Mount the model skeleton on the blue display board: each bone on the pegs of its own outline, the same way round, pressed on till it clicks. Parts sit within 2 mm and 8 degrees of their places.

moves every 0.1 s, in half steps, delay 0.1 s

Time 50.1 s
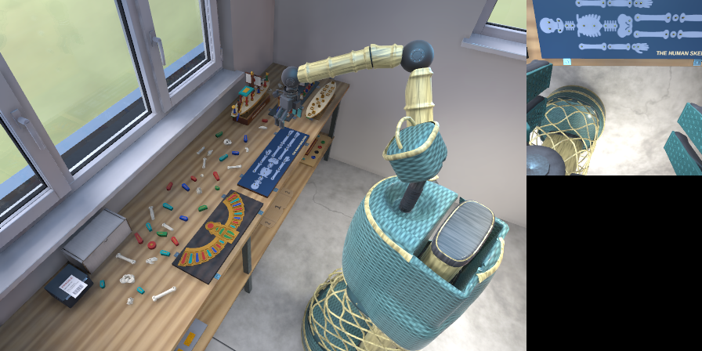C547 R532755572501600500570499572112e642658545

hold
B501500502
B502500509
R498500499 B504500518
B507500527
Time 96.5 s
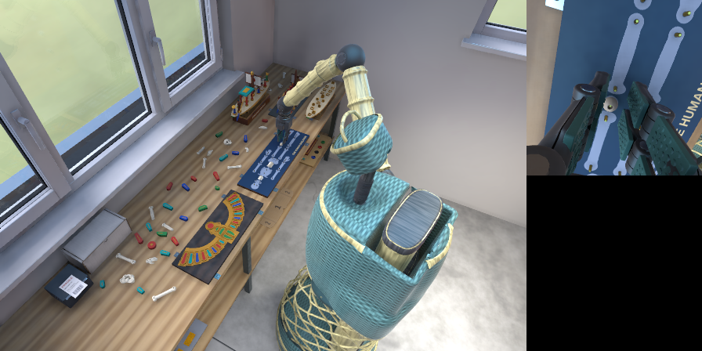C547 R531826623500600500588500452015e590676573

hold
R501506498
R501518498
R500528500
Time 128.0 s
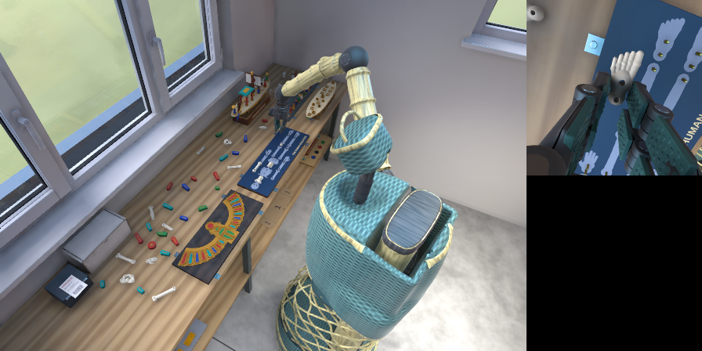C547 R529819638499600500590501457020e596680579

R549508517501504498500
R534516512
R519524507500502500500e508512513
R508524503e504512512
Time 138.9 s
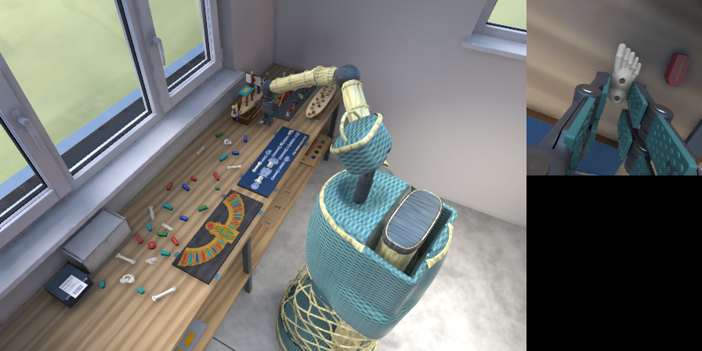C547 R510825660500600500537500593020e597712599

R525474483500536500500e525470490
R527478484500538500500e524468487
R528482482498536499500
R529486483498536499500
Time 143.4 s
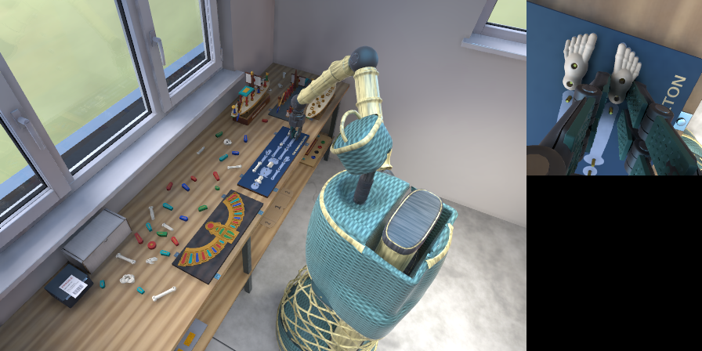C547 R550832637500600500589500454021e606682582

hold
R501494498
R501476498
R498460499
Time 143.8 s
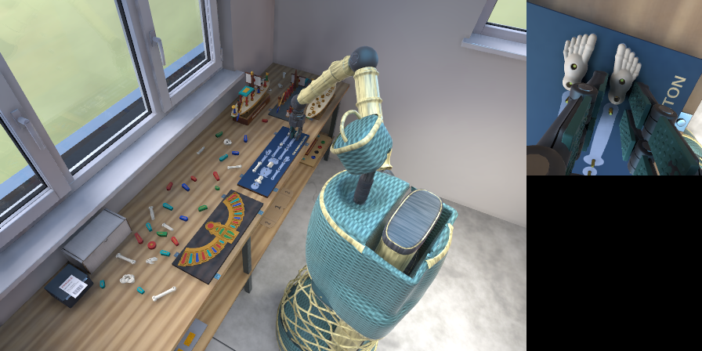C547 R550832637500600500589500454025e606682582

R500468500
R501484503
hold
hold
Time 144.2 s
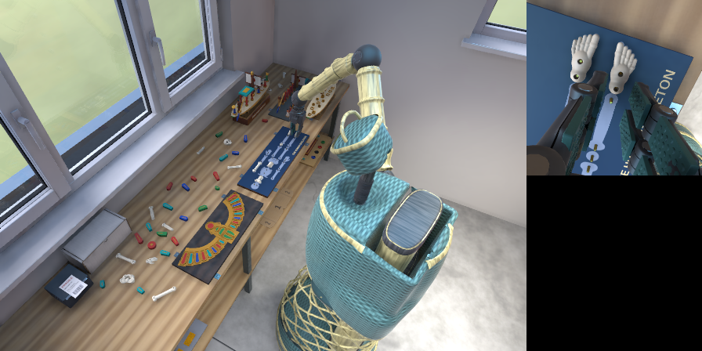C547 R550826637500600500589500454025e608679580

R501500498500500500475
hold
hold
hold
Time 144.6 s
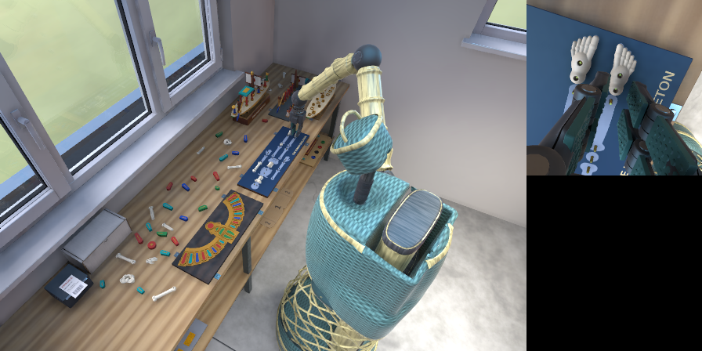C547 R551826638500600500589500454011e608679580

R498500499
R499510497
R501522498
R500532500e493520514
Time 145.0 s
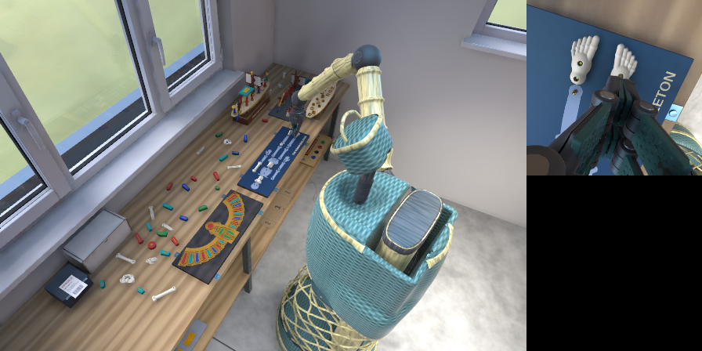C547 R550827637500600500589500454000e608680580

R500536500e492522516
R500538500e488524517
R500548500e487526519
R500550500e491526518
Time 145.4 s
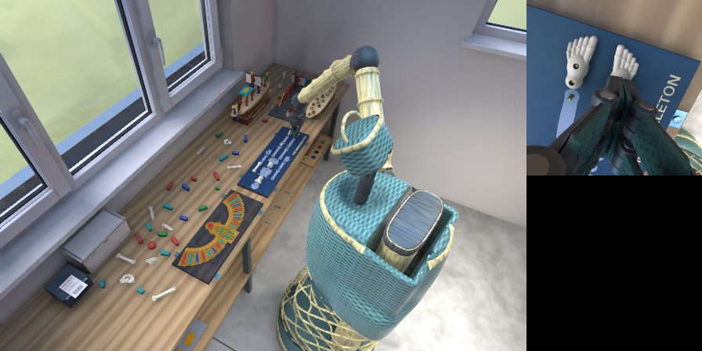C547 R551830637500600502589501454000e606682582

hold
hold
R500516500
R501482498494498500500
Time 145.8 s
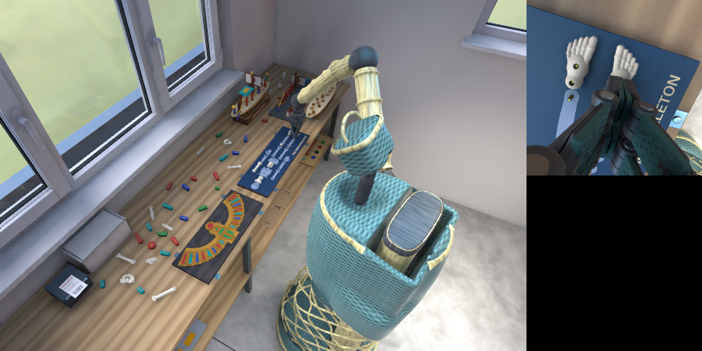C547 R551830637501600503589501454000e605681581

R503460491496490501500
R508446477500480500540e544474484
R513454462502472501540e549472481
R518468455500466500540
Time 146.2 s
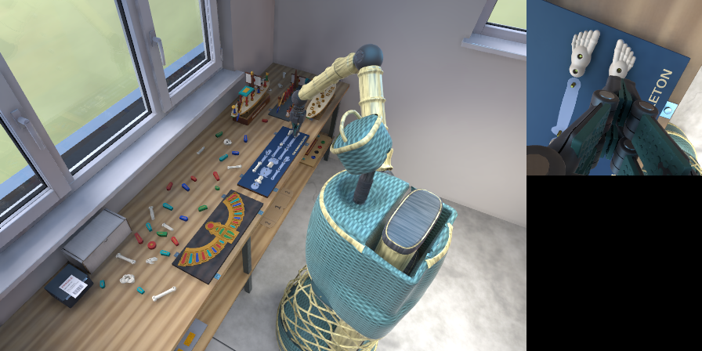C547 R551823635500600500592500461003e611678579

R523484447500466500536
R525492443500468500500
R523496449500474500500
R516498461498482499500
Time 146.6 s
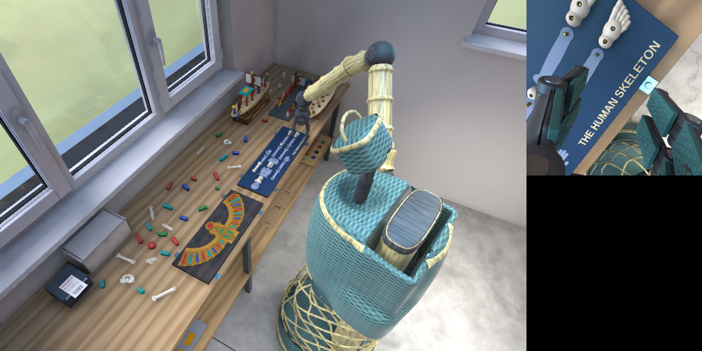C547 R556819624500600501599500485060e620672574

R507500479498490499500
R503500492
hold
hold
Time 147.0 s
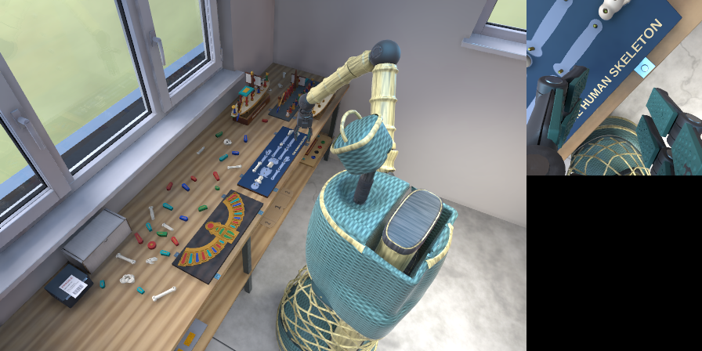C547 R558819619500600500600500494060e623671572

hold
B500500504
B500500511
B500500519
B500500526
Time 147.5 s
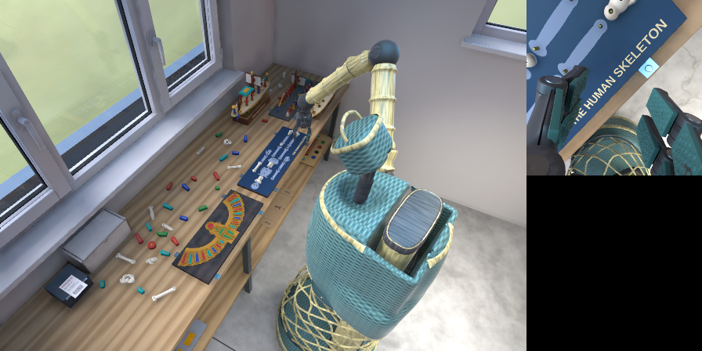C547 R556819619500600500600500495060e621671573

R496500499 B500500533
B500500541
B500500548
B500500554
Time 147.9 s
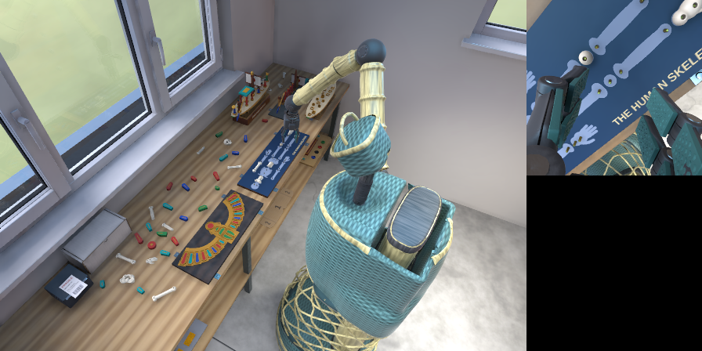C547 R537819614500600500600500505060e606671575

R499500497 B500500559
B500500564
R497498497 B500500569
B500500574
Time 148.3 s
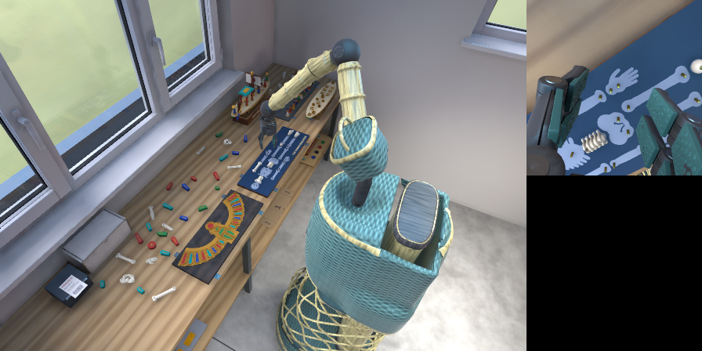C547 R505819601500600500598500522060e580671574

B500500577
B500500579
B500500581
R501500498 B500500583
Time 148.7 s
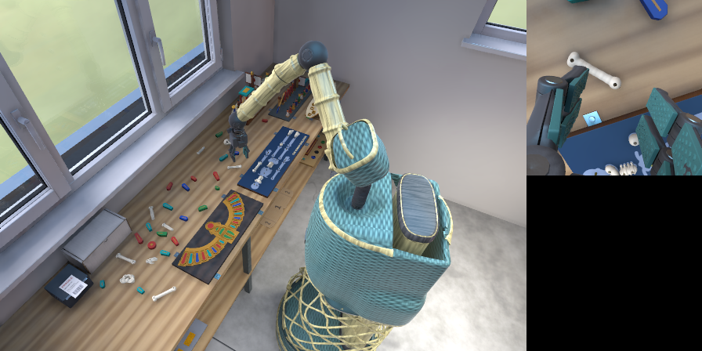C547 R467819575500600500590500544060e546671567

B500500584
B500500584
B500500583
B500500580
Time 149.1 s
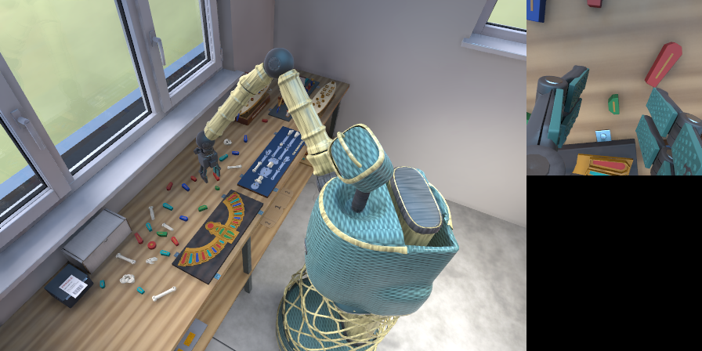C547 R434819538500600500576500565060e513671550

B500500578
B500500576
B500500572
B500500568
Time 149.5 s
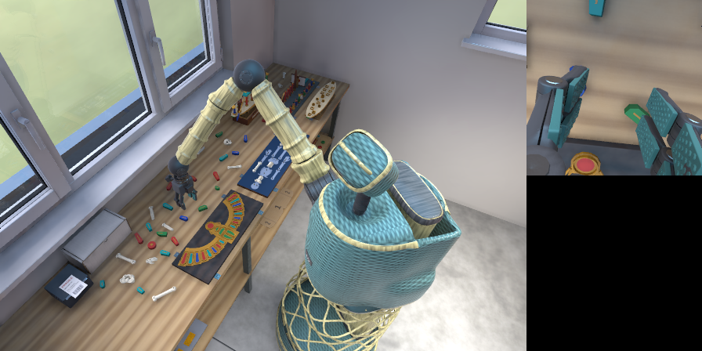C547 R412819497500600500558500581060e486671527

B500500563
B500500557
R501498503 B500500551
B500500545
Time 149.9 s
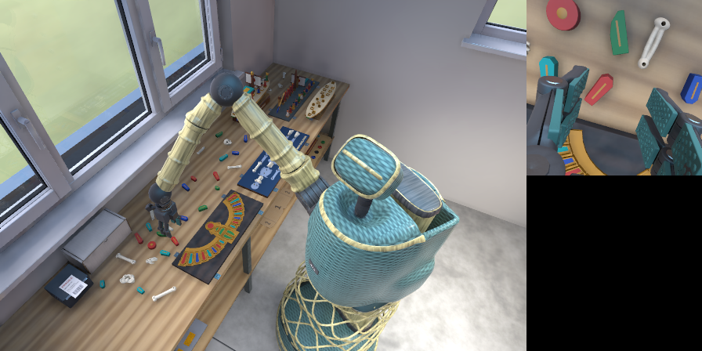C547 R402819461500600500542500591060e468671505

B500500538
B500500531
B500500523
R501500503 B500500515
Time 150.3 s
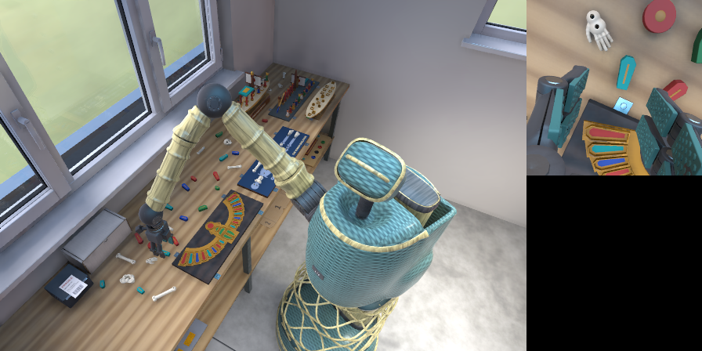C547 R399819438500600500530500595060e460671489

R501500504 B500500508
hold
hold
R501498496500498500500
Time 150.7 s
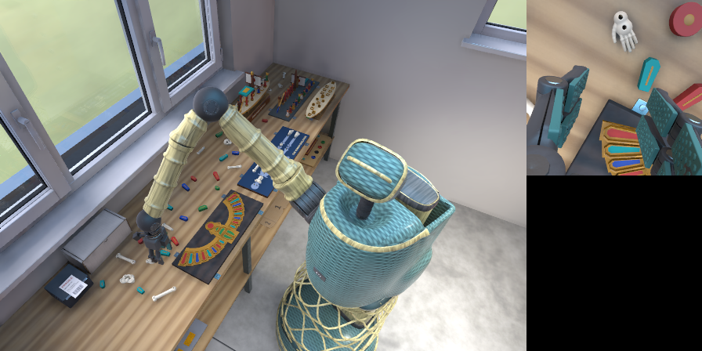C547 R399819433500600500528500596060e458671486

R505498485500490500500
R511500470500480500500
R517500457502472501500
R520500450502468501500
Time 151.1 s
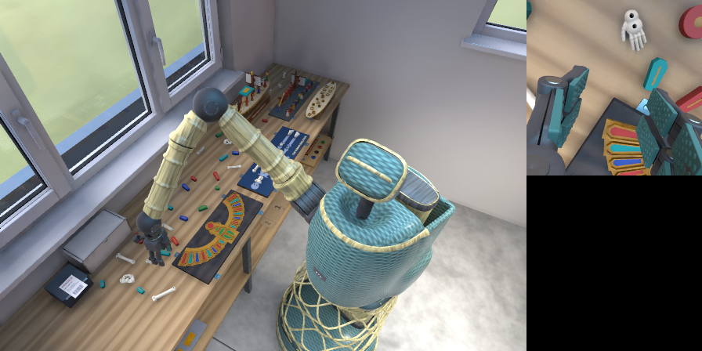C547 R400819429500600500520500598060e458671485

R519498447500466500500e489508490
R519498447498466499500e487512495
R518500449498466499500e489510490
R519500447500466500500e488510485
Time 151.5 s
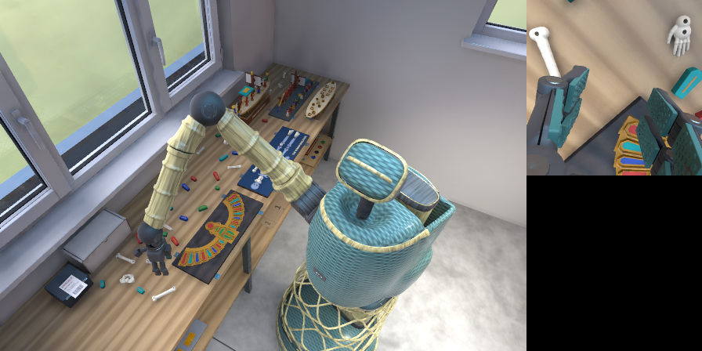C547 R404819418500600500495500600060e456672481

R520500443499464502500e486510485
R521502446499464502500e485510482
R519508454500468500500
R515514459498470499500
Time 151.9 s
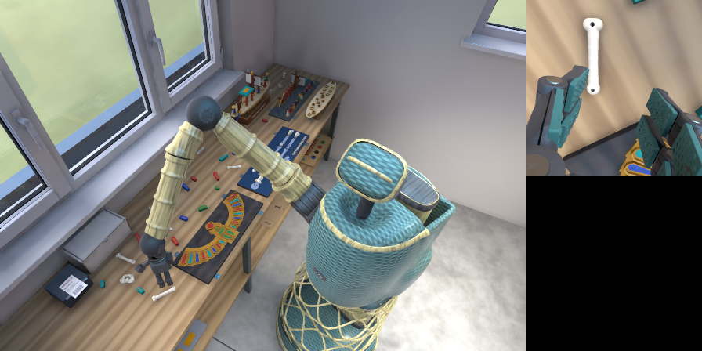C547 R408819407499600500469499595060e453674477

R511514470498478499500
R507512481500488500500
R504506489
hold
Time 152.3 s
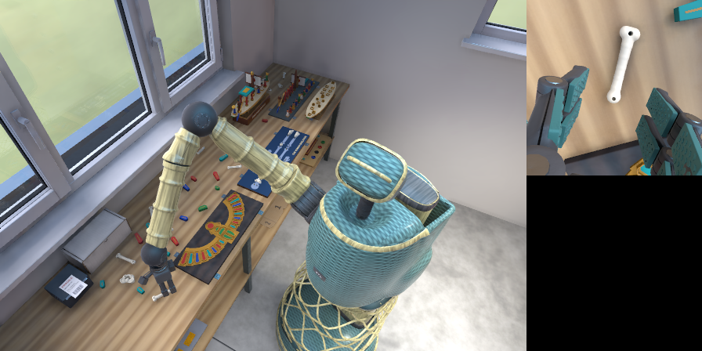C547 R410822400500600500454500589060e450677473

hold
hold
R488512498500498500500
R478522496500494500473
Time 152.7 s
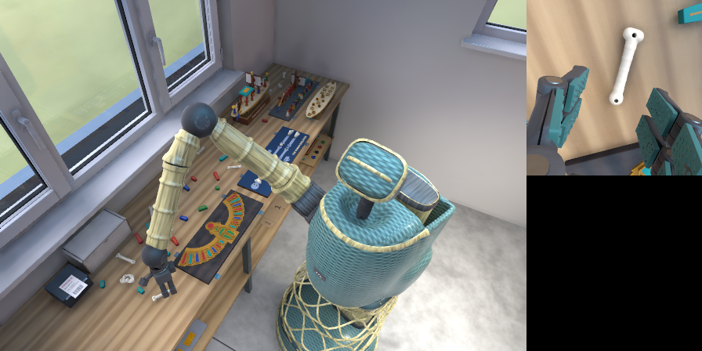C547 R410822399500600500453500588060e450677472

R474532495500494500500
R478536496500494500468
R486538497e477530492
R496540499e480526491
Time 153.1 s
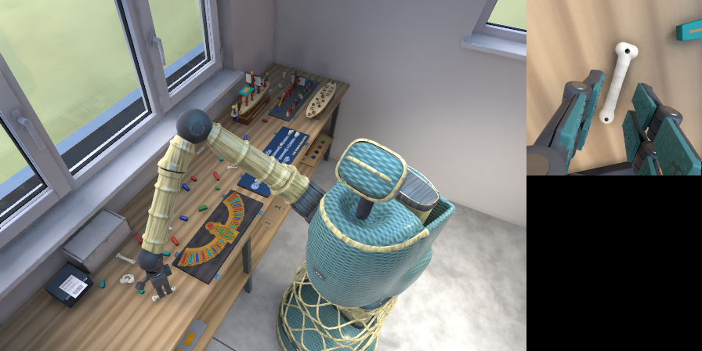C547 R405829399500600500450500586027e445682470

R500534500e485518488
R501524498e491510488
R503514499e494506492
R500508500e498502495
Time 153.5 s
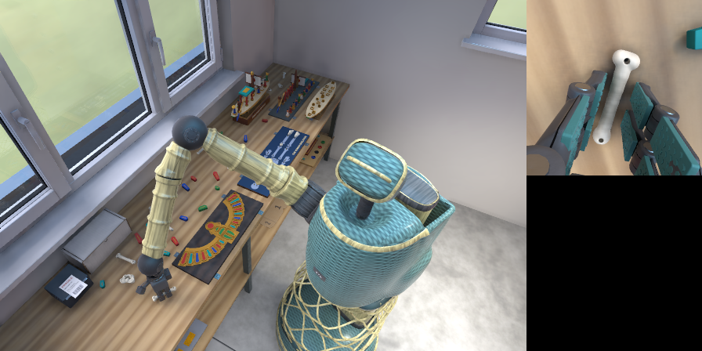C547 R404836398500600500449500586027e441687467

R500508500498500499490e499502497
R500508500498500499490e499504497
R501508498500500500491e499502497
hold
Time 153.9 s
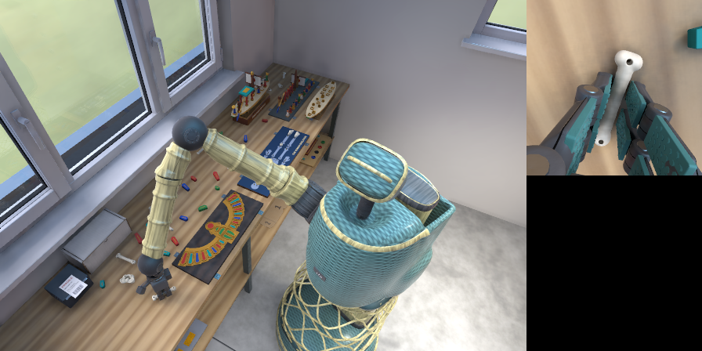C547 R404836399500600500449500586017e441687467

hold
R501508496498500499497
R501500496
R501488496
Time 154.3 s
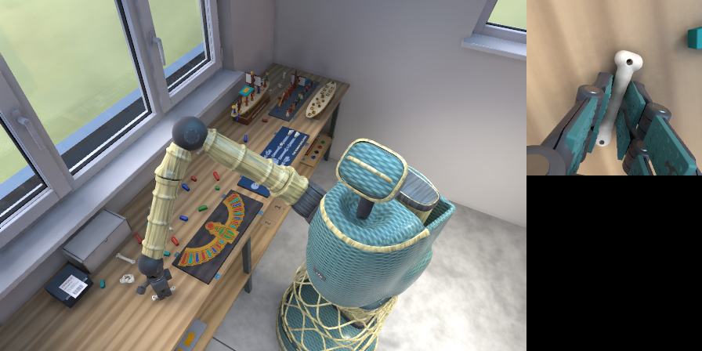C547 R404836399500600501449500586016e441687467

R501466498
R502442501
R503446503
R502474501
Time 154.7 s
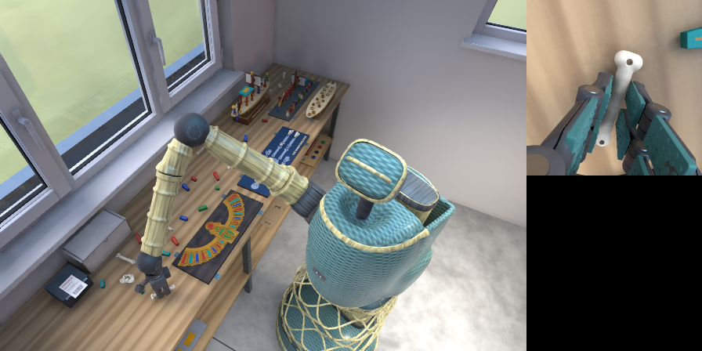C547 R404830398500600500449500586016e444683470

R500496500
hold
hold
Re493510514
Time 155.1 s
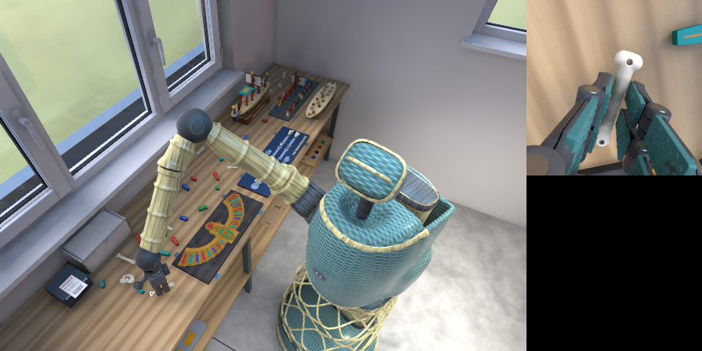C547 R404827399500600500449500586016e446682471

Re487522531
Re483530541
R501500498e483532543
Re483534541
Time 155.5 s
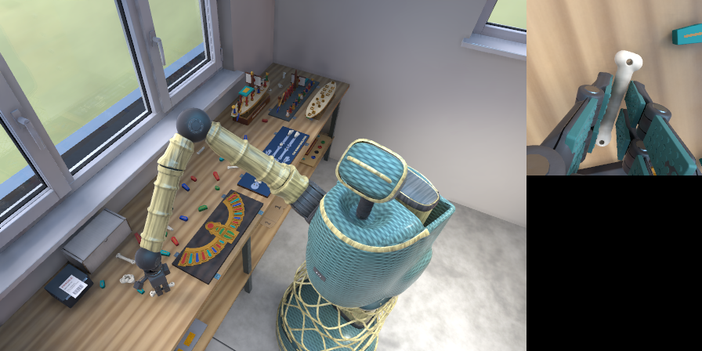C547 R404827399500600500449500586016e443686477

Re483536541
R503496499e485534537
R510486489499506502500e497508516
R526474475499514502500e508482488
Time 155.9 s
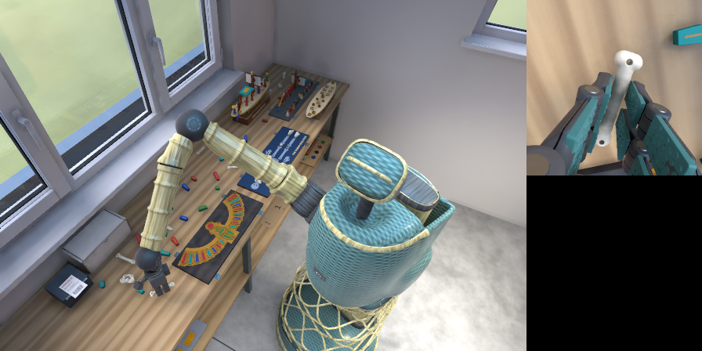C547 R405826398500600500449500586016e440693486

R547464457500524500500e520462462
R561464441500532500500e523452440
R572478430500536500500e522454421
R578492424501538498500e522458408
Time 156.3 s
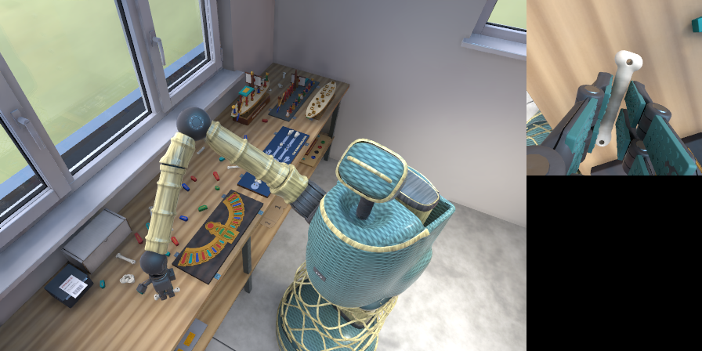C547 R413820390499600500464500593016e443686479

R581500421501538498500e524464402
R579500422500536500500e529466402
R579498422498536499500e533466401
R581498421498536499500e538470399
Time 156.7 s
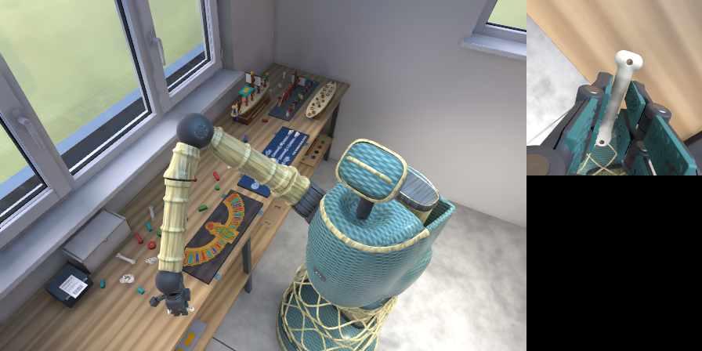C547 R430819373499600501492499600016e449677457

R581500421499536497500e542474400
R579500422499536497500e546478402
R578500424500538500500e551480405
R579500422500538500500
